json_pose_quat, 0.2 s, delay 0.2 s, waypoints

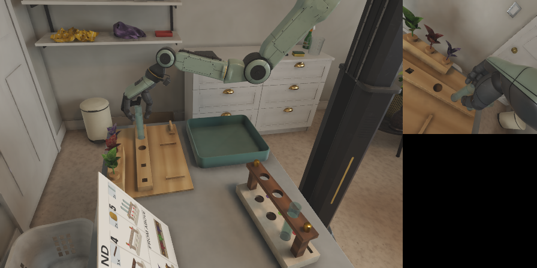R 758 87 141, 0 0 -100, 96 30 0, 35, tips 20 27 149, 31 81 150, 8 81 150, -13 48 80. Base. Camera 459 975 671, 4 -83 -56, -100 -7 3
{"arm": {"position": [0.758, 0.087, 0.141], "rotation": [0.000, 0.594, 0.805, 0.001], "gripper": 0.035, "thumb": [0.020, 0.027, 0.149], "index": [0.031, 0.081, 0.150], "middle": [0.008, 0.081, 0.150], "ring": [-0.013, 0.048, 0.080]}, "base": [0.000, 0.000, 0.000]}

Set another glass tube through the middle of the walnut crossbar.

{"arm": {"position": [0.758, 0.088, 0.142], "rotation": [0.001, 0.591, 0.807, -0.001], "gripper": 0.010, "thumb": [0.020, 0.035, 0.149], "index": [0.031, 0.073, 0.150], "middle": [0.008, 0.073, 0.150], "ring": [-0.013, 0.048, 0.079]}}
